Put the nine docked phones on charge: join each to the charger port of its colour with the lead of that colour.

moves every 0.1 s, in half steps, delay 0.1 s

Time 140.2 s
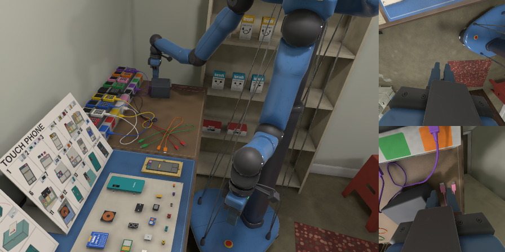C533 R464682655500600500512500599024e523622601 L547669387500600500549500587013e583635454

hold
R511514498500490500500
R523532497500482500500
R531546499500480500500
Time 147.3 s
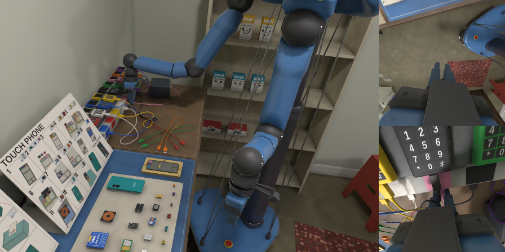C533 R439687585500600500511500599014e518627574 L547669387500600500549500587013e583635454

R502498500
R504498501
hold
hold
R504498501500500498510
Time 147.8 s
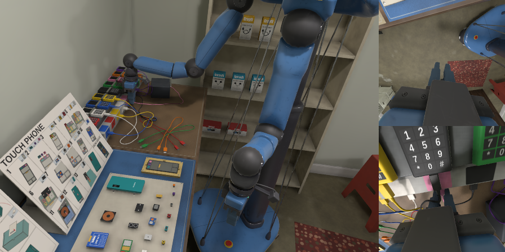C533 R439687585499600500511500599014e518627574 L547669387500600500549500587013e583635454

hold
hold
hold
R504498499500500500496
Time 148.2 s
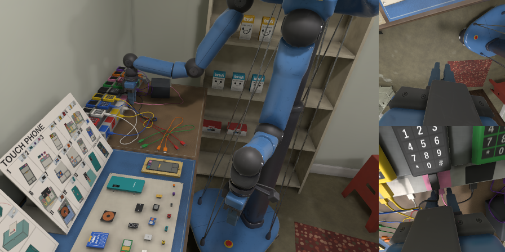C533 R439687585500600500511500599024e518627574 L547669387500600500549500587013e583635454

R517490498
R534478495
R542454495
R544432504
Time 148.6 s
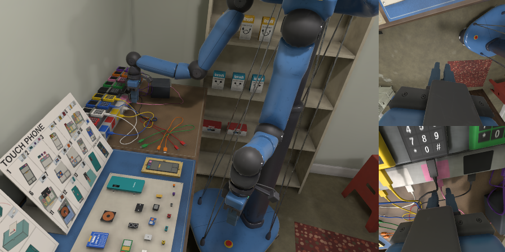C533 R444683584500600500511500599020e522628573 L547669387500600500549500587013e583635454

R535436545
R526456586498500500500
R522478610
R522494618
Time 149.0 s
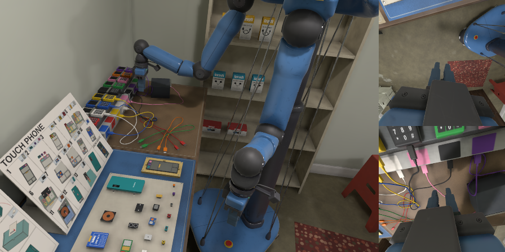C533 R451671597499600500511501599020e527630576 L547670387500600500549500587013e583635454

R524500620
R524500618
R525500616
R524498618
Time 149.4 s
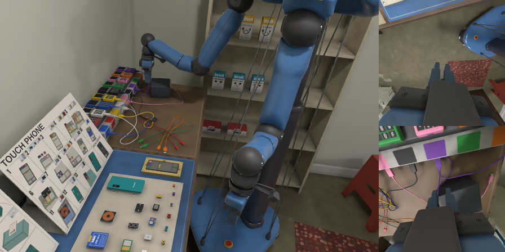C533 R457671623500600499511501599020e526628585 L547669387500600500549500587013e583635454

R524500620
R524502618
R523510614502500500500
R521520605
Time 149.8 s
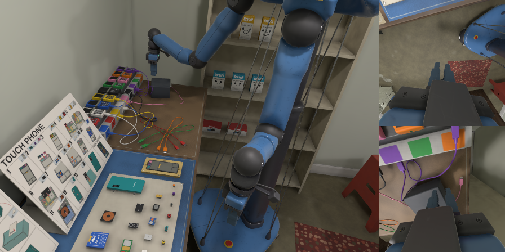C533 R462672650500600499511501599020e523624597 L547669387500600500549500587013e583635454

R514536573
R508546537
R501536513
R500516502
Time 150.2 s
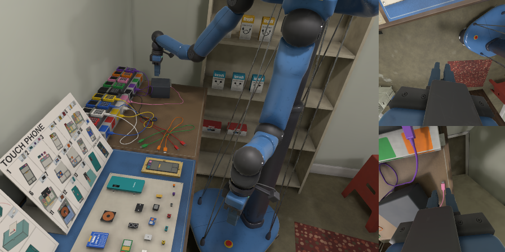C533 R465680664500600499511501599020e521619606 L547669387500600500549500587013e583635454

R498506500
R500506498
hold
hold
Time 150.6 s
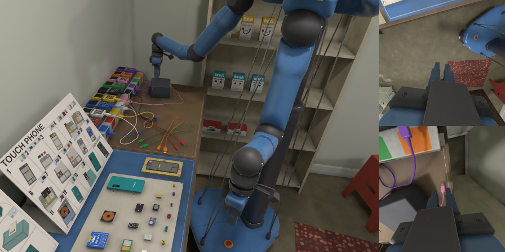C533 R465682664500600500511500599020e521619607 L547669387500600500549500587013e583635454

hold
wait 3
R498500500
hold
hold
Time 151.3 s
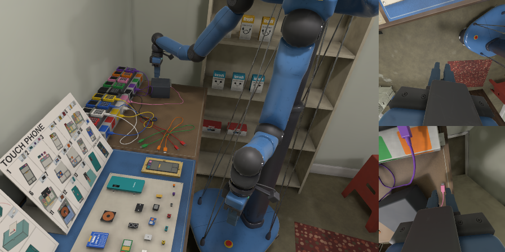C533 R465682663500600500511500599020e521619606 L547669387500600500549500587013e583635454

hold
R509514498500506500500
R517532498500514500500
R521546499500516500500
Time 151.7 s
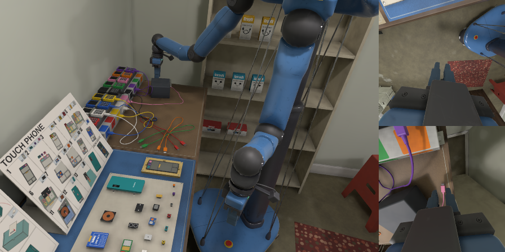C533 R466684663500600500515500599020e521619606 L547669387500600500549500587013e583635454

R519550498500516500500
R511540498
R502524498
R500510500
